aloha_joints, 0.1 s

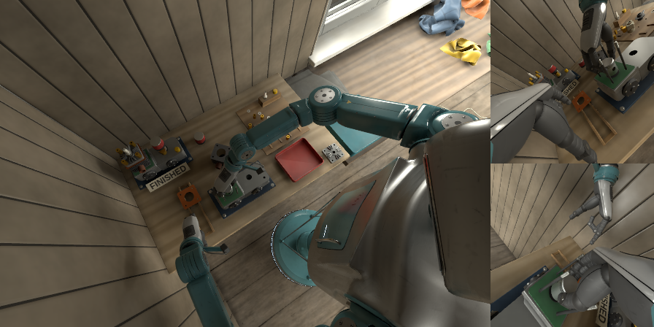R joints 73 7 -91 67 86 -43 -22, 488 82 139, 0 1 -100, 23 97 1, 33, tips 15 21 124, 20 69 125, 4 69 126. L joints 27 46 -26 108 51 -67 2, 480 260 172, 0 0 -100, -87 50 0, 68, tips 15 10 124, 15 -103 124, 6 -44 74. Torso joints 405. Base. Camera 292 211 993, 21 -28 -94, -84 -55 -3
[0.468, 0.809, -0.461, 1.879, 0.893, -1.177, 0.038, 0.71, 0.015, 0.010, 0.124, 0.015, -0.103, 0.124, 0.006, -0.044, 0.074, 1.270, 0.127, -1.592, 1.166, 1.498, -0.746, -0.387, 0.35, 0.015, 0.021, 0.124, 0.020, 0.069, 0.125, 0.004, 0.069, 0.126, 0.405, 0.000, 0.000, 0.000]

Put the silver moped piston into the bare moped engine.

[0.469, 0.808, -0.461, 1.879, 0.893, -1.177, 0.038, 0.71, 0.015, 0.010, 0.124, 0.015, -0.103, 0.124, 0.006, -0.043, 0.075, 1.270, 0.127, -1.592, 1.165, 1.498, -0.746, -0.388, 0.40, 0.015, 0.018, 0.124, 0.021, 0.072, 0.126, 0.004, 0.072, 0.126, 0.405, 0.000, 0.000, 0.000]
